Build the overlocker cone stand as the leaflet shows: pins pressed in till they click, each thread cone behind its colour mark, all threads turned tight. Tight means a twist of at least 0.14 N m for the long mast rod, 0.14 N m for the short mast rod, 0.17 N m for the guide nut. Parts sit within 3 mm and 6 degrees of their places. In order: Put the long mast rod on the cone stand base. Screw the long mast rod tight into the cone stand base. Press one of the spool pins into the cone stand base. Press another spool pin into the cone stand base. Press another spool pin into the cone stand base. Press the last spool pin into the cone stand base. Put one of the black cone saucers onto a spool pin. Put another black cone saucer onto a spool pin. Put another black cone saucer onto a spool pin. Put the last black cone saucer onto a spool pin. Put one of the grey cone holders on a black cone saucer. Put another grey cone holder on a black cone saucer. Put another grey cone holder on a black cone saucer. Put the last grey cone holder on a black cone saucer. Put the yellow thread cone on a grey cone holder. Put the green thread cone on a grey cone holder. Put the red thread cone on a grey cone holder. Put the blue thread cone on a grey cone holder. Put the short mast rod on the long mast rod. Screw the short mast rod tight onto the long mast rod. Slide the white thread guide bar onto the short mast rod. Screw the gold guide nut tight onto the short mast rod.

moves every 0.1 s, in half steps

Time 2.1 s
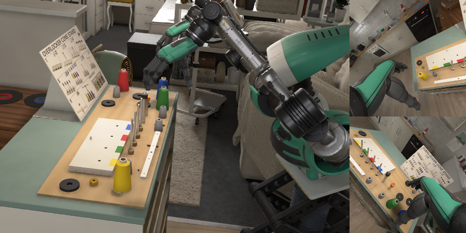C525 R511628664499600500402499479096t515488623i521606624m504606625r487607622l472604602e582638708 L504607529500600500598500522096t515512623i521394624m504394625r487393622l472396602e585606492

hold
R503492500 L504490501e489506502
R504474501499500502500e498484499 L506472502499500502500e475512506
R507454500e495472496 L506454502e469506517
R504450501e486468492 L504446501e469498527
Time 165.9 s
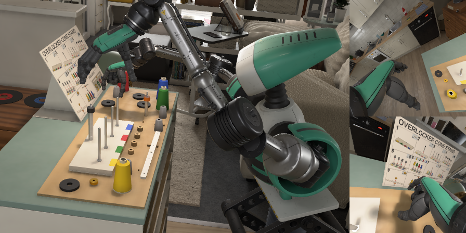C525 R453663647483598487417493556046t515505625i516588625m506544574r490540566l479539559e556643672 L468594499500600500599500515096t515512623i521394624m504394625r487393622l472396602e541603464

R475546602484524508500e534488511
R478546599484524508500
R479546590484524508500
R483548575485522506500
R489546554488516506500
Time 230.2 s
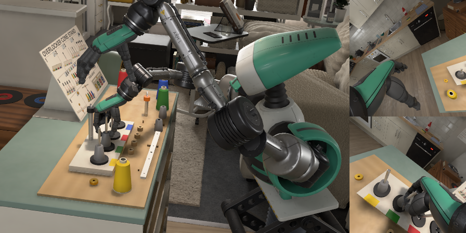C525 R456670571499599486400499496010t515529624i516563625m507545562r490543556l478541551e524644650 L467594499500600500599500515096t515512623i521394624m504394625r487393622l472396602e541603464

hold
hold
hold
Rt502514496
hold
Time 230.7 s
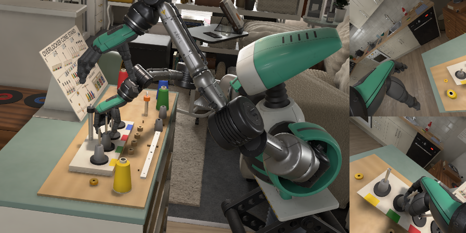C525 R457670571499599486400499496010t516529624i516563625m507545562r490543556l478541551e524645650 L467594499500600500599500515096t515512623i521394624m504394625r487393622l472396602e541602464

Rt501507498i501493498
Rt499500500i500499500
Rt499499500i500501500
Rt500498500i500501500
Rt500498500i500502500
Rt500497500i500503500
Rt500495500i500506500m500499504r500499504l500499502
Rt500497500m500498507l501498505
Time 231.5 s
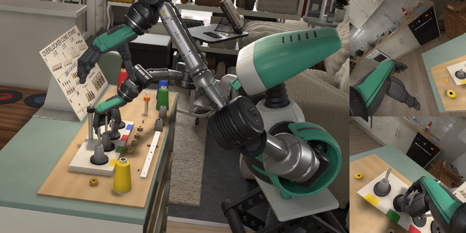C525 R457670571499599486400499496017t515524624i515568625m507545563r490543557l478541552e524645650 L467594499500600500599500515096t515512623i521394624m504394625r487393622l472396602e541602464

Rm499499508r500498507l500499504
Rm499500506
Rm500500505r500501503l500500502
Rm500500502r500500502
Rm500500502r500500502
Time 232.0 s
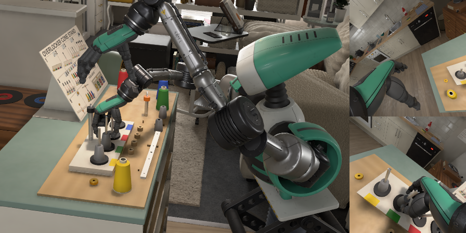C525 R457670571499599486400499496019t515523624i515571626m506543573r490541564l478540557e524645650 L468594499500600500599500515096t515512623i521394624m504394625r487393622l472396602e541602464

Rr500499502l500500502
hold
R500482500
R500452500l501500501
R501424498
R503408500
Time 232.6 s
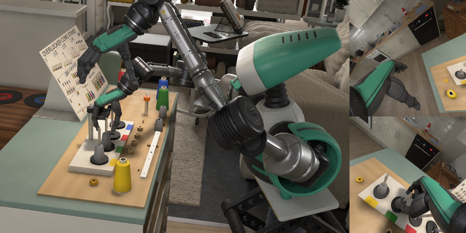C525 R457661571499599486400498496019t515523624i515571626m506543574r490540566l478540559e523642649 L467594499500600500599500515096t515512623i521394624m504394625r487393622l472396602e541602464

R502410501l500499501
R500422500e492466484
R500448500e496472489
R501474498
R502498501500500500500
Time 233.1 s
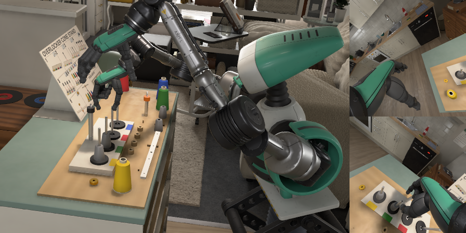C525 R457645571499599486400499496019t515523624i515571626m506543574r490540566l478539560e521635646 L468594499500600500599500515096t515512623i521394624m504394625r487393622l472396602e542602464

hold
hold
hold
R523502523500496500500t500499500
R542508547500492500500
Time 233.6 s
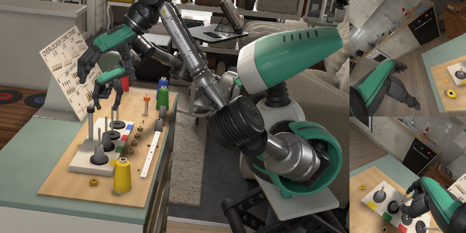C525 R458645572499599486400498495020t515523624i515571626m506543574r490540566l478539560e522635647 L467594499500600500599500515096t515512623i521394624m504394625r487393622l472396602e542602464

R558520566500490500500
R564534574500488500500
R567540577501488498500
R567540577500488497500
R567540574500488497500
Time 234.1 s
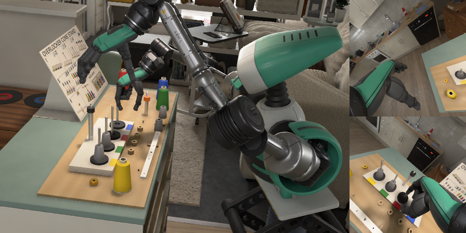C525 R474654591500599486401498485020t515522624i515571626m506543574r490540566l478539560e544640666 L467594499500600500599500515096t515512623i521394624m504394625r487393622l472396602e542602464

R566542575501488498500
R566542575501488498500
R566540575498490499500e637488529
R564540574498490499500
R561540569498488499500
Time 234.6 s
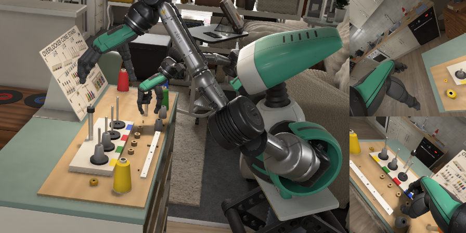C525 R492665611502599486403498476020t515522624i515571626m506543574r490540566l478539560e578637676 L468594499500600500599500515096t515512623i521394624m504394625r487393622l472396602e541602464

R550538556501490498500
R535534539501494498500
R517520521
hold
R500500500
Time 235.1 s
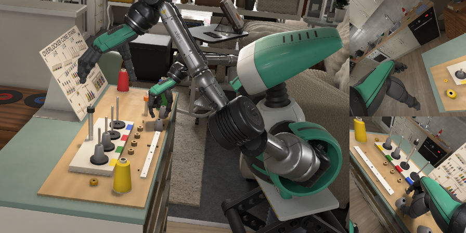C525 R500672619503599487404499471020t515522624i515571626m506543574r490540566l478539560e594636674 L468594499500600500599500515096t515512623i521394624m504394625r487393622l472396602e541602464

hold
R500502500
R500512500
R499524502498498499500
R499530502
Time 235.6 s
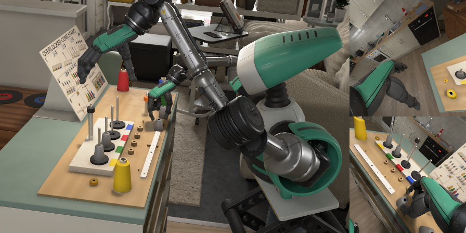C525 R499675620504599486405499470020t515522624i515571626m506543574r490540566l478539560e594636674 L468594499500600500599500515096t515512623i521394624m504394625r487393622l472396602e541602464

R500528500500500500500
hold
R503504500
hold
hold
Rt500502500i500497500
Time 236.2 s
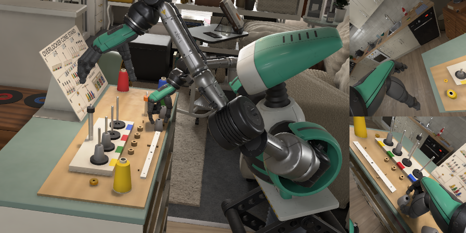C525 R500678620504599487405499470020t515522624i515571626m506543574r490540566l478539560e595635674 L468594499500600500599500515096t515512623i521394624m504394625r487393622l472396602e541602464

Rt500504500i500495500
Rt500504500
Rt500504500i500495500
Rt500504500i500495500
Ri500495500
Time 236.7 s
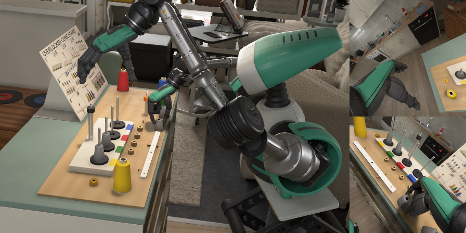C525 R500678620504599487405499470012t515527624i516565626m506543574r490540566l478539560e595635674 L468594499500600500599500515096t515512623i521394624m504394625r487393622l472396602e541602464

Rt499500500i500498499
R500500500t500505499i500493498m500500499r500500499l501501499
Rt500511497i501488496m500500497r500500497l501500497
Rt501515496i502487496l501501497
R500494500m500500497r500500497
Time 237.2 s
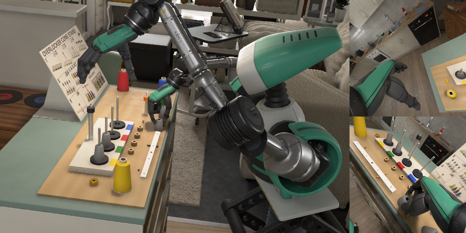C525 R499678620504599487405499470010t515528624i515563625m506543571r490540563l479539557e595635674 L468594499500600500599500515096t515512623i521394624m504394625r487393622l472396602e541602464

R495470496500504500500i502487496m500500497r500500497l501501497
R489444492500508500500t501514496m500500497
R476430482500512500500m500500497r500500497l500500498
R462428474500514500500m500500497r500501497l500500498
R447430464500518500500
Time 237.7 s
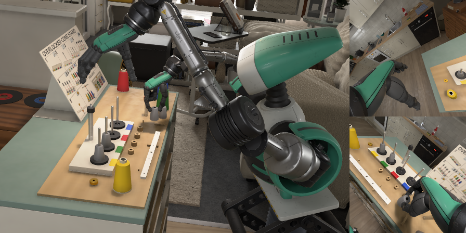C525 R493663615502599486402499479010t515528624i515563625m506544566r490541559l479540554e586636676 L468594499500600500599500515096t515512623i521394624m504394625r487393622l472396602e541602464

R436430456500520500500m500500497r500501497l500501498
R430434449500522500500
R429436448500522503500
R426440449500520503500m500501498r500501499l500501499e368506455
R426442449502518501500e377494444
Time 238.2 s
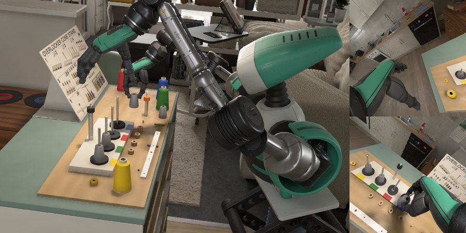C525 R475646603499599485400499498010t515528624i515563625m507544563r490542556l478542552e551639670 L467594499499600500599500515096t515512623i521394624m504394625r487393622l472396602e541602464

R427446447502520501500e390486436
R432458451502522501500e407486434
R443478459500520503500e438488450
R461502473500514503500
R480510487
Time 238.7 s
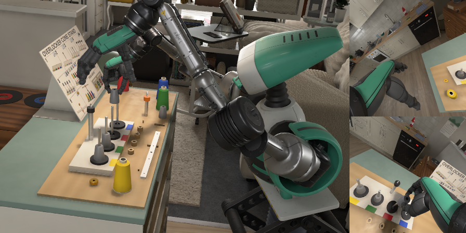C525 R460640592497599486401499514010t515528624i515563625m507545562r490542556l478542551e530636656 L467594499500600500599500515096t515512623i521394624m504394625r487393622l472396602e541602464

hold
hold
hold
hold
hold
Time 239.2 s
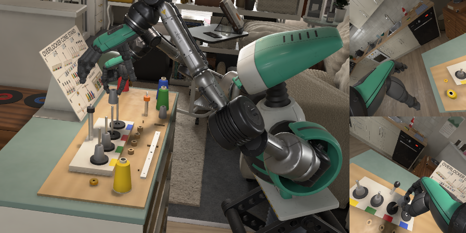C525 R460640592496599486401498514010t515528624i515563625m507545562r490542556l478542551e529636655 L468594499500600500599500515096t515512623i521394624m504394625r487393622l472396602e542602464

hold
R500500500
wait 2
R500514500
R500528500
R500540500
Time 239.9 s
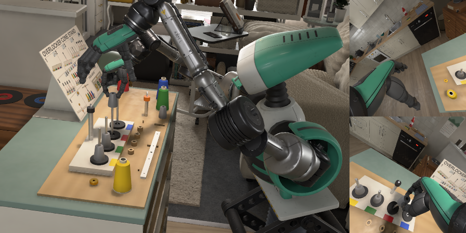C525 R460644592496599486401498514010t515528624i515563625m507545562r490542556l478542551e530638656 L468594499500600500599500515096t515512623i521394624m504394625r487393622l472396602e541602464

R500550500
R500566500
R500580500
R500582500
R500576500
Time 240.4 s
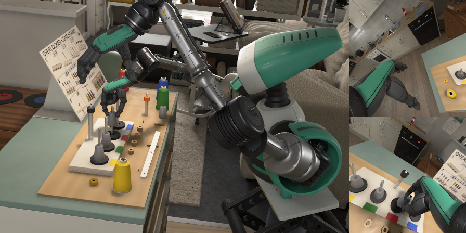C525 R459663592496599486401498514010t515528624i515563625m507545562r490542556l478542551e534644660 L467594499500600500599500515096t515512623i521394624m504394625r487393622l472396602e541602464

R500560500
R500542500
R502520501e506498505
hold
hold
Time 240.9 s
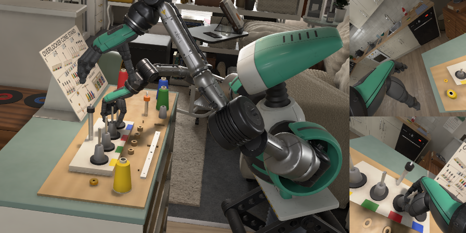C525 R459670592496599486401498514010t516528624i515563625m507545562r490542556l478542551e536645661 L468594499500600500599500515096t515512623i521394624m504394625r487393622l472396602e541602464

Rt499509498i501491498r499501499
Rt499505499i501495499
Rt500502500i501498500r501500500
Rt501500500i500500499r501499500
Rt501499500i500501500
R501502498t500498500i500501500
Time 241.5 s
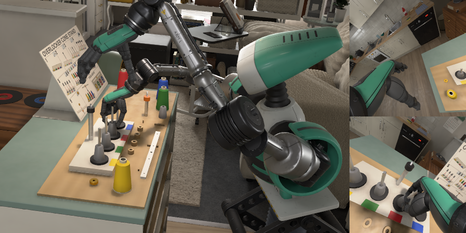C525 R459670592496599486401498514013t516526624i515565625m507545562r491542556l478542551e536645661 L468594499500600500599500515096t515512623i521394624m504394625r487393622l472396602e541602464

Rt500498500i500502500
Rt500496500i500505500m500500502r500500502l500499501
R500498500i500505500m500499506r499499504l500500503
Rm500500507r499499507l500499504
Rm500500506
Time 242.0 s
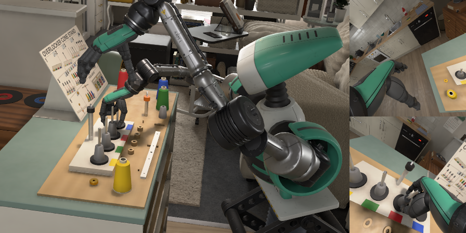C525 R459670592496599486401498514020t516523624i515571626m507544569r490541561l478541555e536645661 L468594499500600500599500515096t515512623i521394624m504394625r487393622l472396602e541602464

Rm500500506r500499504l501497504
Rm500500502r500499503l501498503
Rm500500502r500500502l501499503
Rm500500502r500500502
hold
R500494500l500500501
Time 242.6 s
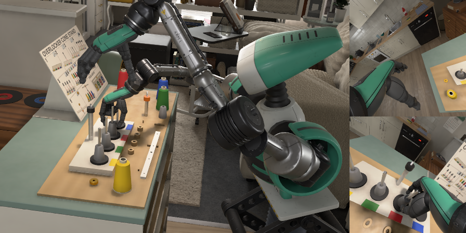C525 R459670592496599486401498514020t516522624i515571626m507544574r490540566l479539559e536645661 L468594499500600500599500515096t515512623i521394624m504394625r487393622l472396602e541602464

R500468500
R500436500
R501414498
R503408500
R502416501
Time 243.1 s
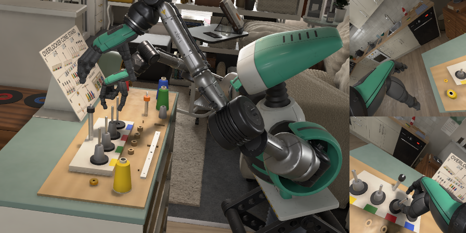C525 R460652592496599486401498514020t516522624i515571626m507544574r490540566l479539559e533642659 L468594499500600500599500515096t515512623i521394624m504394625r487393622l472396602e541602464

R500432500
R500462500
hold
hold
hold
R513498515500514500500i500501500
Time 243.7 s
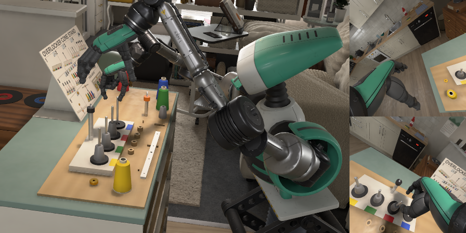C525 R459645592496599486401498514020t516522624i515571626m507544574r490540566l479539559e530639656 L468594499500600500599500515096t515512623i521394624m504394625r487393622l472396602e541602464

R526498532500526500500e521490519
R534504541500532500500
R536512545501536498500t499499500
R540520550501536498500
R542524554500536500500
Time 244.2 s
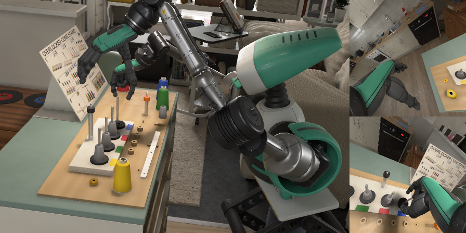C525 R468648602492599487409498541021t515522624i515572626m507544574r490540566l479539559e537638662 L468594499500600500599500515096t515512623i521394624m504394625r487393622l472396602e541602464

R543526556500538500500
R543524556500538497500
R543526556500536497500
R543526556501536498500
R543526556501538498500
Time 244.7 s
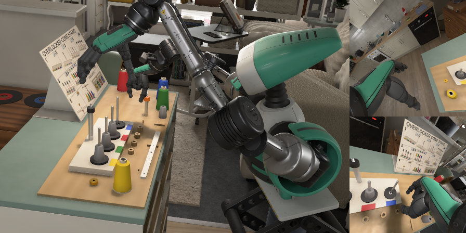C525 R479655617488599490427499569021t515522624i515572626m507544574r490540566l479539559e549640669 L468594499500600500599500515096t515512623i521394624m504394625r487393622l472396602e541602464

R543524556501538498500
R543524556501536498500
R543526556501536498500
R544526554500536497500
R543524553498538499500
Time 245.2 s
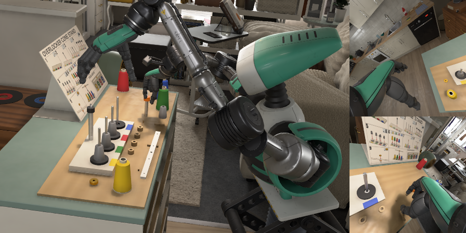C525 R490662632486599494454499589021t515521624i515572626m507544574r490540566l479539559e562639674 L468594499500600500599500515096t515512623i521394624m504394625r487393622l472396602e541602464

R542524554500538500500
R542526554501536498500
R540524550501536498500e544486506
R534522544501536498500e536480502
R529524537500530500500
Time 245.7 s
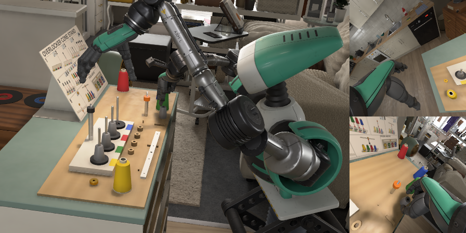C525 R500668645484599498486500599021t515521624i515572626m507544574r490540566l479539559e574636676 L468593499499600500599501515096t515512623i521394624m504394625r487393622l472396602e542602464

R523528530500522497500
R512514517500514500500
hold
hold
hold
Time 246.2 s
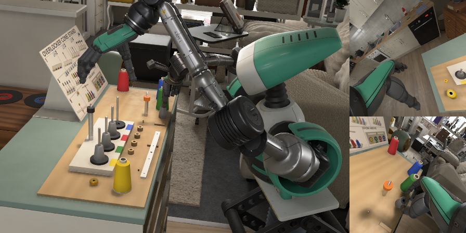C525 R504672649485599500497500600021t515521624i515572626m507544574r490540566l479539559e578635676 L468594499500600500599500515096t515512623i521394624m504394625r487393622l472396602e541602464

R500512500
R500524500498498499500
R500528500
R502524501
R502516501
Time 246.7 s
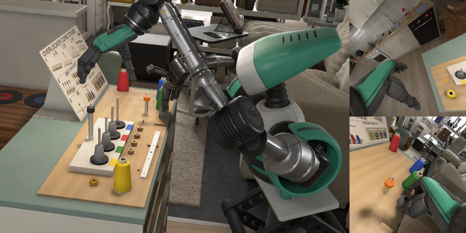C525 R503677649485599499496500600021t515521624i515572626m507544574r490540566l479539559e579634676 L468594499500600500599500515096t515512623i521394624m504394625r487393622l472396602e541602464

hold
hold
hold
Rt500505500i499495500
hold
Ri500494500
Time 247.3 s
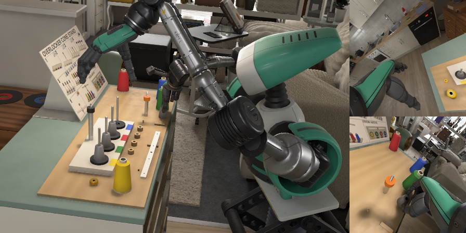C525 R503678649485599499496500600015t515526624i515568626m507544574r490540566l479539559e579634676 L468594499500600500599500515096t515512623i521394624m504394625r487393622l472396602e541602464

Rt500504500i500494500
Rt500504500i501494500
Ri501494500
Ri501495498
Rt501508498i501491497m500500498r500501498l500500498
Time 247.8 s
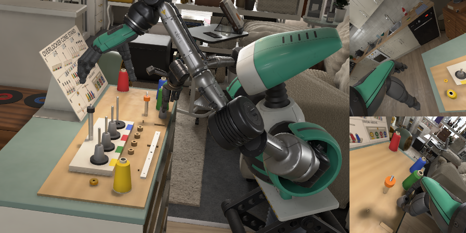C525 R503678649485599499496500600011t515527625i516563626m507544574r490540566l479539559e579634676 L468594499500600500599500515096t515512623i521394624m504394625r487393622l472396602e541602464

Rt502514496i502486495m500500497r500500497l501500497
Rt502515496m500500497r500500497
R498484499500494500500t501515496i502486496m500500497r500500497l501501497
R495456496502486501500m500500497r500500497
R489432492502478501500m500500497r500500497l501501498
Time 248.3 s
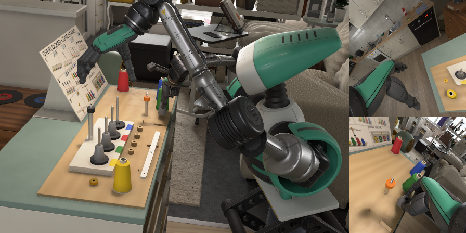C525 R503672649485599499489500599010t516528624i515562625m507544569r490540561l479540555e580634675 L467594499500600500599500515096t515512623i521394624m504394625r487393622l472396602e541602464

R481422483500472500500m500500497r500500497l500500498
R471424475500468500500
R465434471500466500500m500500497r500501497l500500498
R460444467500464500500
R457448464500462500500m500500497r500501498l500501498
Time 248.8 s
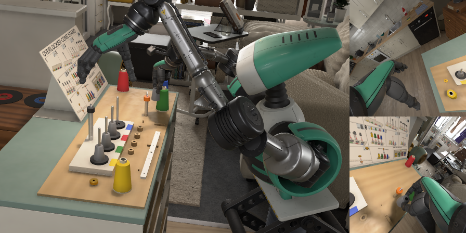C525 R494655642487599494460500592010t516528624i515562625m507544565r490541558l479540552e571636675 L468594499500600500599500515096t515512623i521394624m504394625r487393622l472396602e541602464

R453450459499462502500
R447450454499462502500
R442452451500462503500m500501498r500501499l500501500e423510479
R437454447500462503500e422506473
R440456447500464503500e427502470
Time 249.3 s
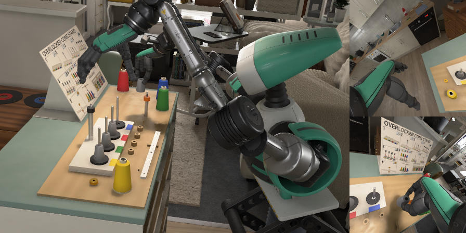C525 R480642629489599490431500573010t516528624i515562625m507545562r490542556l478542551e552639671 L468594499500600500599500515096t515512623i521394624m504394625r487393622l472396602e541602464

R443462449502464501500
R450468454500462500500
R455476460499462502500
R458484463498464503500
R459494464500468503500
